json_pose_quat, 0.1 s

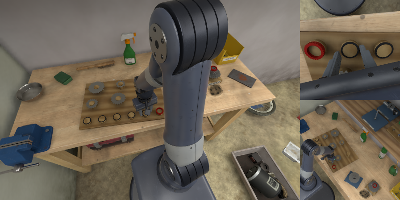R 364 45 41, 0 0 -100, -15 99 0, 45. Camera 9 132 668, 55 -17 -82, -30 -95 0
{"arm": {"position": [0.364, 0.045, 0.041], "rotation": [0.002, -0.074, 0.997, 0.001], "gripper": 0.045}}

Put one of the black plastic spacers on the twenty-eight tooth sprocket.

{"arm": {"rotation": [0.003, -0.074, 0.997, 0.002], "gripper": 0.049}}
